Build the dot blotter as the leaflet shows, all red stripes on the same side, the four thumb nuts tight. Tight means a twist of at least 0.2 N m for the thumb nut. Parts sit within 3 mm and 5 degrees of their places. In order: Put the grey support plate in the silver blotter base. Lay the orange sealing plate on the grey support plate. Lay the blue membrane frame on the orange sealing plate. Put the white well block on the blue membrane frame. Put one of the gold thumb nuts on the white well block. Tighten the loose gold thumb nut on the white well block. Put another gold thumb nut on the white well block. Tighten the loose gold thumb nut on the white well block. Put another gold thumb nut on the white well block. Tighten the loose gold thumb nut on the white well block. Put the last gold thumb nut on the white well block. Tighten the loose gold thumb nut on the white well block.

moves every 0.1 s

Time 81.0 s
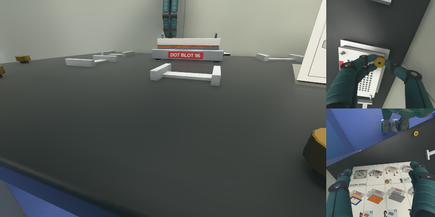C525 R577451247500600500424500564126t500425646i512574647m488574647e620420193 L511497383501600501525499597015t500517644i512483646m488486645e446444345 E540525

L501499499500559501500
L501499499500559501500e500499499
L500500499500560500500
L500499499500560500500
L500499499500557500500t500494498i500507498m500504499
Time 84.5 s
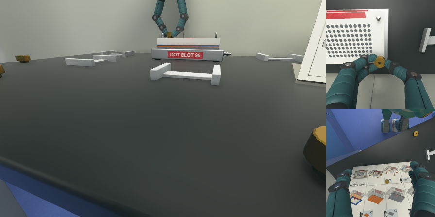C525 R577451247500600500424500564126t500425646i512574647m488574647e620420193 L510498384500600500407500537013t500516644i512484646m488487645e445442344 E540525

L501499501500559500500
L502499500501559501500t500475487
L502499500501560501500e502499500
L502499500500560500500
L501499500500560500500
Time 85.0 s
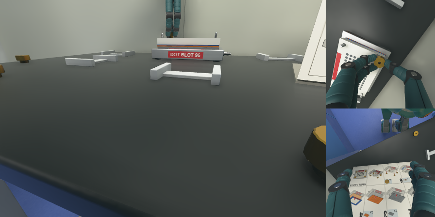C525 R577451247500600500424500564126t500425646i512574647m488574647e620420193 L510498384501600500503500600013t500515644i512484646m488487645e446443345 E540525

L501499499500559500500
L501499499501559501500
L500499499501559501500e500499500
L500499499500560500500t500477488i500521491m500517493
L500499499500560500500t500480490i500519492m500515494
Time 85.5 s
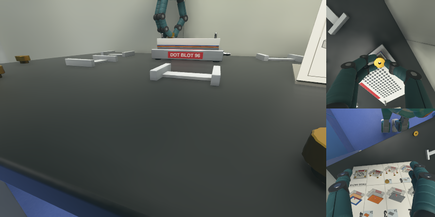C525 R577451247500600500424500564126t500425646i512574647m488574647e620420193 L511498383500600500586500552013t500515644i512484646m488487645e445445345 E540525

L500499499500556500500t500479490i500520492
L499499500500542500500t500481492i500518493m500513495
L499499500500527500500t500487495i500513496m500509497
L500499500500513500500t500495498i500504499m500503499
L500499500t500500499i500499500m500499500
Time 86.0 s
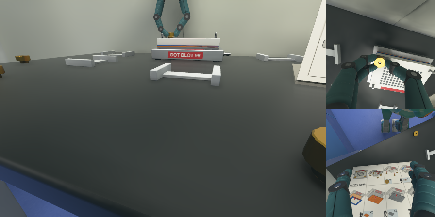C525 R577451247500600500424500564126t500425646i512574647m488574647e620420193 L511498383501600500599500487015t500517645i512483647m488486646e445446345 E540525

Lt500502500i500498500m500498500
Lt500503500i500497500m500497500
Lm500497500
Li500498499
hold
Lm500498500
Lt500502500i500499500m500497500
L500500500500498500500
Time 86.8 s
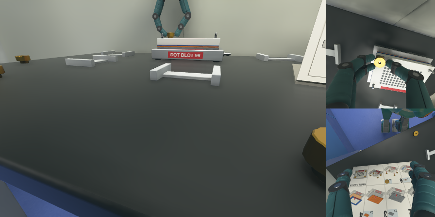C525 R577451247500600500424500564126t500425646i512574647m488574647e620420193 L511497383501600500599499488024t500521645i512479646m488480646e445446345 E540525

L500500500500488500500t500502501
L500500501500476500500m500498501e501496499
L501500501500461500500
L501500501500450500500t500501500
L500500501500444500500
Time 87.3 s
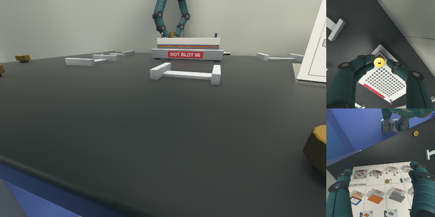C525 R577451247500600500424500564126t500425646i512574647m488574647e620420193 L511497383500600500586500551027t500523646i512479646m488478647e446445345 E540525

L500500501500442500500
L500500501500443499500e500496499
L499500501500443499500
L499499501500443500500
L499500501500442500500
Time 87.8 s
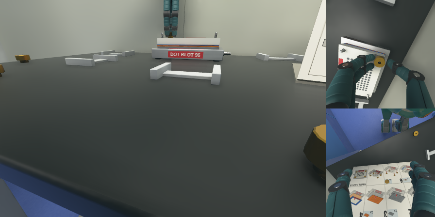C525 R577451247500600500424500564126t500425646i512574647m488574647e620420193 L510497384500600500507500600028t500523645i512479646m488478647e446443345 E540525

L500500501500443500500e501496499
L499500500500443500500t500496500i500503501m500505500
L499500500500443499500t500495500i500504501m500506500
L499501500500445499500t500495500i500504500
L499500500500459500500t500495500i500501500m500505500
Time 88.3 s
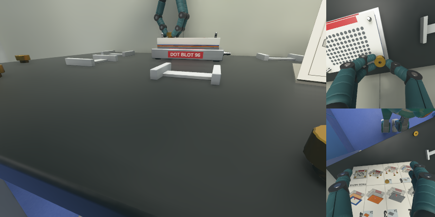C525 R577451247500600500424500564126t500425646i512574647m488574647e620420193 L510497384501600501413500549020t500519646i512482647m488483647e445443345 E540525

L499500500500475500500t500495498i500505498m500504498
L500500500500488500500t500485493i500513495m500512495
L500500499500496500500t500476487i500521491m500519491
Lt500475487i500522491m500518492
Lt500474486i500523490m500517492
L500499499500502500500i500523490
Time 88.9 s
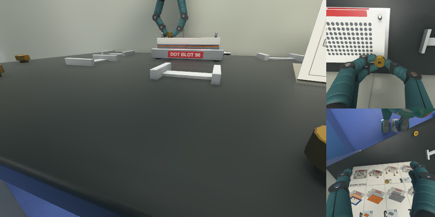C525 R577451247500600500424500564126t500425646i512574647m488574647e620420193 L510497384500600501406500534014t500516644i512483646m488488645e445443345 E540525

L501499499500510500500t500474486
L501499499500521500500e500497499
L501499499500538500500
L501498499500553501500
L501498499500559501500i500525489m500512495
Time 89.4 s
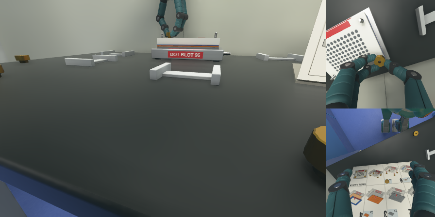C525 R577451247500600500424500564126t500425646i512574647m488574647e620420193 L510498384501600501435500576012t500515644i512483646m488491644e446443345 E540525

L500499499500559501500
L499499499500546500500
L499499499500532500500e498499499
L498499500501526500500
L498499500501525501500
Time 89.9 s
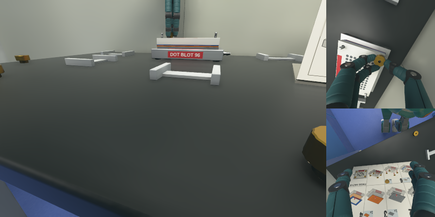C525 R577451247500600500424500564126t500425646i512574647m488574647e620420193 L511498383501600500506499600011t500515644i512482647m488492644e446444345 E540525

L498499500500524501500
L498499500500523500500i500527488m500510496
L498499501500518500500
L497499501501512500500
L497499501501509500500
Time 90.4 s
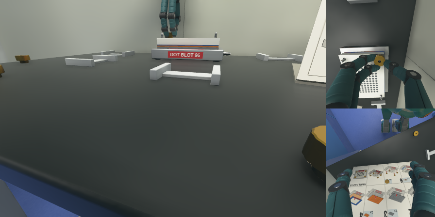C525 R577451247500600500424500564126t500425646i512574647m488574647e620420193 L511498383501600500539499592011t500514644i512482647m488492644e446444345 E540525

L497499501500509500500
L497499502500509501500
L497499502501509500500
L497499502501509500500
L499500500500498500500
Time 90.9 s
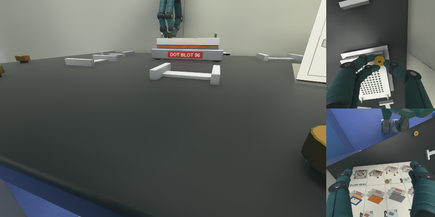C524 R576443249500600500424500564126t500425646i512574647m488574647e619412195 L510489384501600500551499586010t500514644i512482647m488492644e444436347 E540525

Lt500476487i500528486m500508496
hold
hold
hold
L499500501500499500500t500482492i500520492m500505498
L499499501500497500500t500495498i500506498m500501499
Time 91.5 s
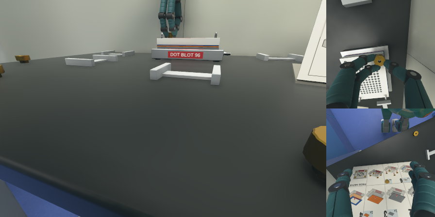C525 R577451247500600500424500564126t500425646i512574647m488574647e620420193 L511498383501600500547500588010t500514644i512482647m488493644e446445345 E540525

Lt500501500i500499500m500499500
Lt500502500i500498500m500498500
Lt500503500i500497500m500497500
Lt500504500i500496500m500495500
L499497500500502500500t500511501i500491500m500482501
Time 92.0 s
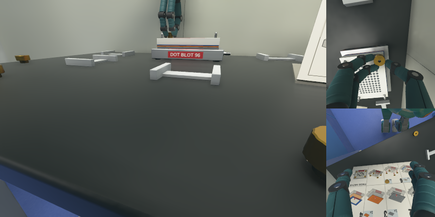C525 R577451247500600500424500564126t500425646i512574647m488574647e620420193 L511497383501600500546500589019t500519644i512477647m488489644e446445345 E540525

L499494500500504500500t500509501i500494500m500479502
L499487500t500507501i500497500m500479501
L500481500m500493501
L501476500500500501500m500501501
L501475499
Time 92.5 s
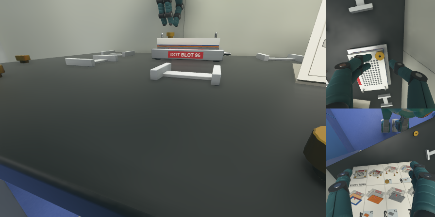C525 R577451247500600500424500564126t500425646i512574647m488574647e620420193 L511489383500600500548500588039t500527645i512473647m488470646e447442345 E540525

L500478499t500501500m500503500
L500485500
L500492500
L500498500
hold
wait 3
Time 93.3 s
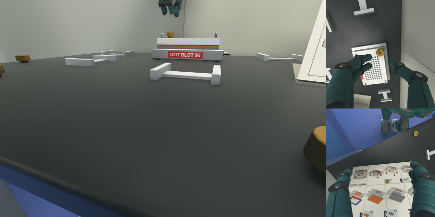C525 R577451247500600500424500564126t500425646i512574647m488574647e620420193 L511482383500600500548500588039t500528645i512473647m488473647e449440345 E540525

B498495500
B495487500
B492479500
B491474500
B490472500
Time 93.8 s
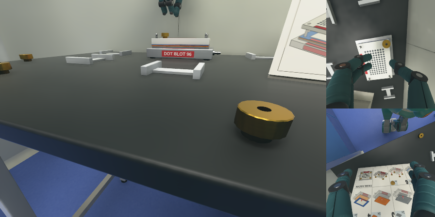C525 R573449247500600500424500565126t500425646i512574647m488574647e615418193 L507480382500600500549500587039t500528645i512473647m488473647e445438345 E540525

B491475500
B493481500
B496491500
hold
hold
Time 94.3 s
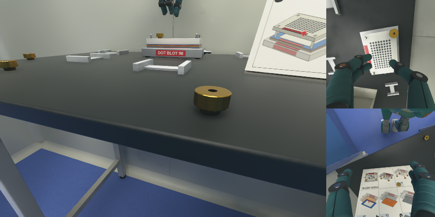C524 R569448248500600500423500564126t500425646i512574647m488574647e612417194 L503479383500600500548500588039t500528645i512473647m488473647e440437345 E540525

hold
hold
hold
hold
L499500500
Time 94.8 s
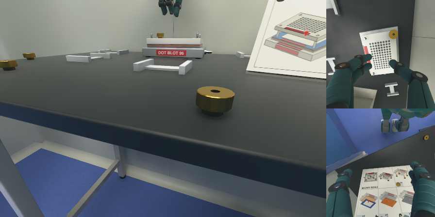C524 R569448247500600500423500564126t500425646i512574647m488574647e612417194 L503479383500600500548500588039t500528645i512473647m488473647e440437345 E540525

L493501498
L484503496
L470505493
L458507489
L447508486500499500500
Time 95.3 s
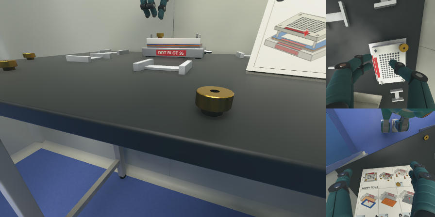C524 R569448247500600500423500564126t500425646i512574647m488574647e612417193 L488482379500600500548500588039t500528645i512473647m488473647e428438341 E540525

L440510485
L436511484
L435510483
L436510483499499500500
L436511484e457508460
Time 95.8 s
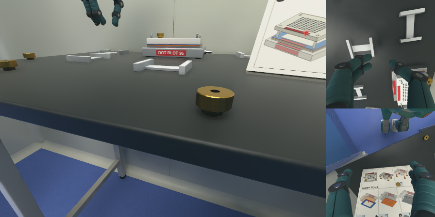C524 R569448247500600500423500564126t500425646i512574647m488574647e612417193 L453487370500600500547500588039t500528645i512473647m488473647e399441324 E540525

L436511484
L438510484
L437510483499499501500e472509457
L438510483e475511456
L444509486500499500500
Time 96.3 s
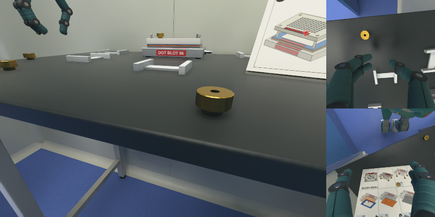C524 R569448247500600500423500564126t500425646i512574647m488574647e612417193 L422493362500600500546500589039t500528645i512473647m488473647e381447300 E540525

L452508488
L466506491
L479504495
L490502498
hold
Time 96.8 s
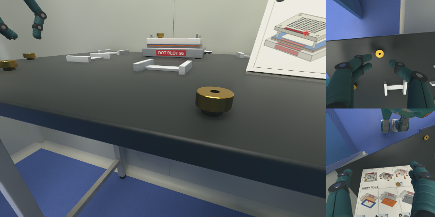C524 R569448247500600500423500564126t500425646i512574647m488574647e612417193 L406495357500600500545500589039t500528645i512473647m488473647e377448289 E540525

hold
hold
L500504500t500499500i500502500m500501500
L499509500t500496499i500504499m500503499e499504499
L498516501500500501500t500497500i500504500m500503500e499502498
L498522501i500503500m500502500e501494499
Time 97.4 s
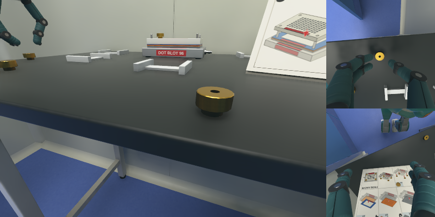C524 R569448247500600500423500564126t500425646i512574647m488574647e612417194 L405501358499600500545500589033t500526645i512476647m488475646e377449288 E540525

L499522500t500494499i500505499m500505499
L500517500t500499500i500501500m500501500
L500511500t500495499i500504499m500504499
L499506500t500501501i500499501m500500501
L499502500i500499500
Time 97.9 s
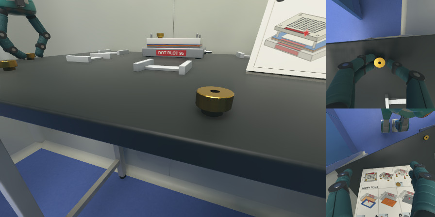C524 R569448247500600500423500564126t500425646i512574647m488574647e612417194 L405507358499600500545500589026t500522645i512479646m488478646e377447288 E540525

L500501500
Lt500497500i500504500m500503500
Lt500495500m500505500
Lm500505500
Lt500495500i500505500m500505500
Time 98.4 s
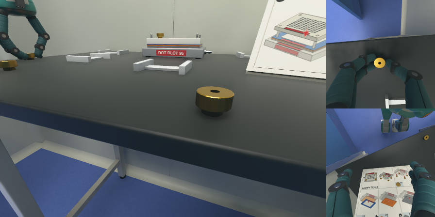C524 R569448247500600500423500564126t500425646i512574647m488574647e612417194 L405508358499600500545500589020t500519645i512482647m488482647e377447288 E540525

Lt500496500i500505500m500505500
Lt500498499i500502499m500501499
Lt500495498i500504498m500503499
Lt500493497i500505498m500504498
hold
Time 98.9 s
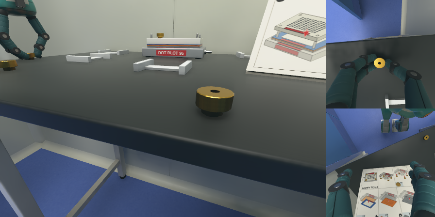C524 R569448247500600500423500564126t500425646i512574647m488574647e612417194 L405508358499600500545500589017t500517645i512483646m488484646e377447288 E540525

Lt500492497i500507498m500505498
hold
hold
L500497500
L500494500
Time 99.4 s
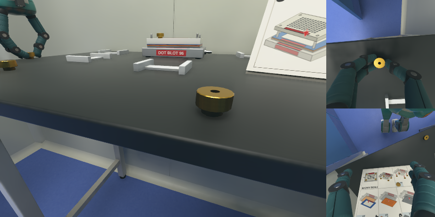C524 R569448247500600500423500564126t500425646i512574647m488574647e612417194 L405507358499600500545500589016t500516645i512483646m488484646e377447288 E540525

L502489500500498500500
L505484500500496500500
L515480501500492500500
L526479501500486500500e504497512
L539480501500480500500e507496520
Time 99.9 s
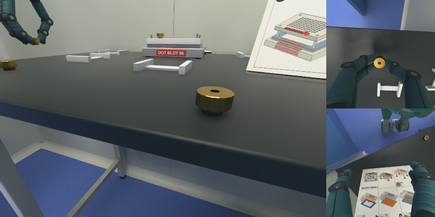C524 R569448247500600500423500564126t500425646i512574647m488574647e612417194 L414497358499600500530500595016t500516645i512483646m488484646e379445291 E540525

L550482502500475500500e511493527
L558484503500471500500m500505499e516492535
L562486503500470500500t500491497i500508497m500506498e520493539
L563488503500469499500i500509497e524494541
L563489502500469499500t500490497e528496542
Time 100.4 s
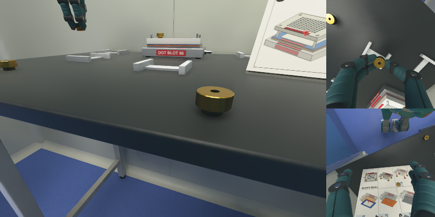C524 R569448247500600500423500564126t500425646i512574647m488574647e612417194 L446490359499600500476500597016t500516645i512483646m488484646e388441310 E540525

L562489503500469499500
L562490504500469499500
L563491505500469499500
L563491505501469499500
L564493506501469500500
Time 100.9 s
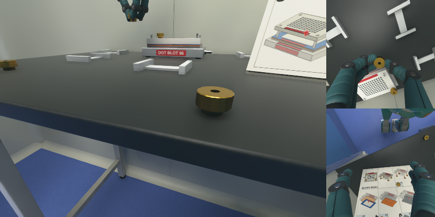C524 R569448247500600500423500564126t500425646i512574647m488574647e612417194 L480484362500600500427500569015t500516645i512483646m488484646e409441332 E540525

L564495507500469499500
L562500508500469499500e554499524
L561504510501470499500e555498519
L554508510501473499500
L545512508500477499500
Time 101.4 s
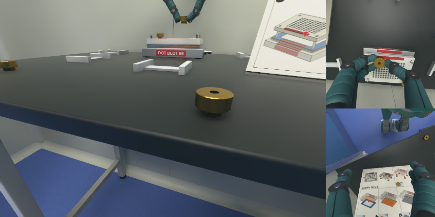C524 R569448247500600500423500564126t500425646i512574647m488574647e612417194 L512486367500600499402500522015t500516645i512483646m488484646e439441345 E540525

L530511507500483499500
L517508505501490500500
L508504502501495500500
hold
hold
hold
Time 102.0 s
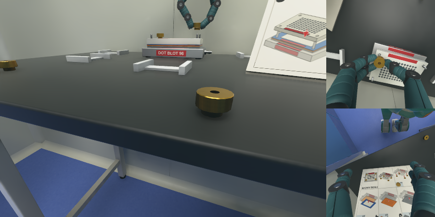C524 R569448247500600500423500564126t500425646i512574647m488574647e612417193 L519489368500600500400500508015t500516645i512483646m488484646e448443347 E540525

hold
L500501499
L500502499
L501503498
L501504498
L501504498
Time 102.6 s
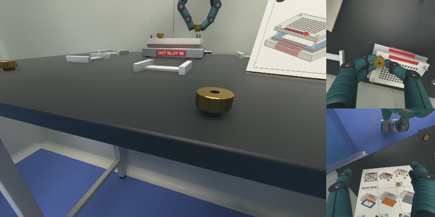C524 R569448247500600500423500564126t500425646i512574647m488574647e612417193 L519490368500600500400500509015t500516645i512483646m488484646e448443347 E540525

L500504499
L500505500
L500505500
L500505500
L500504500
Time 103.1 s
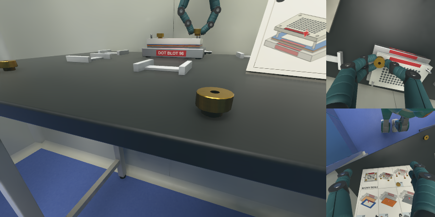C524 R569448247500600500423500564126t500425646i512574647m488574647e612417193 L519493367500600500400500509015t500516645i512483646m488484646e447444347 E540525

L500503500
hold
hold
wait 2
L500500501500512500500
L501500501500525500500
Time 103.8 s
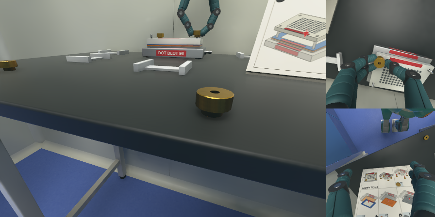C524 R569448247500600500423500564126t500425646i512574647m488574647e612417193 L519494367501600500401501516015t500516645i512483646m488484646e447444347 E540525

L501501501500539500500
L501501501500550500500
L501500501500555500500e501500500
L501500501500556500500
L502500501500556500500
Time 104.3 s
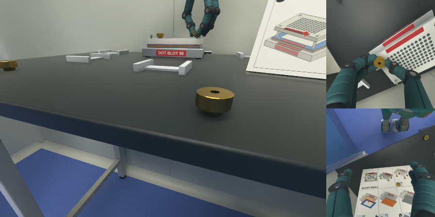C524 R569448247500600500423500564126t500425646i512574647m488574647e612417193 L520494368501600499442501581015t500516645i512483646m488484646e448445348 E540525

L502501500500556500500
L502500500500557500500
L502500500500556500500
L501501500500557500500e501500500
L501500499500556500500
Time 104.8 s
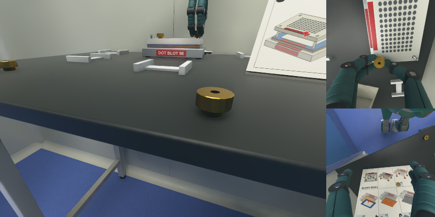C524 R569448247500600500423500564126t500425646i512574647m488574647e612417193 L521494367500600499551501586015t500516645i512483646m488484646e449447348 E540525

L501500499501556500500
L501501499500556500500
L500500499500556500500
L500500499500557500500
L500500499500556500500e500500500
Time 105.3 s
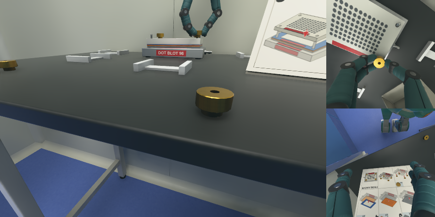C524 R569448247500600500423500564126t500425646i512574647m488574647e612417194 L521494367500600499600500509015t500516645i512483646m488484646e449449348 E540525

L500500499500556500500
L499500500500557500500
L499500500500557500500
L499500500500556500500
L499500500500556500500e499500500
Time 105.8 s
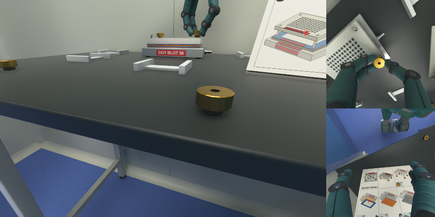C524 R569448247500600500423500564126t500425646i512574647m488574647e612417194 L520494366500600500548500412015t500516645i512483646m488484646e449450349 E540525

L499500501500556500500
L499500501500556500500
L499500501500556500500
L499500501500557500500e499500500
L500500502500556500500t500490496m500505499
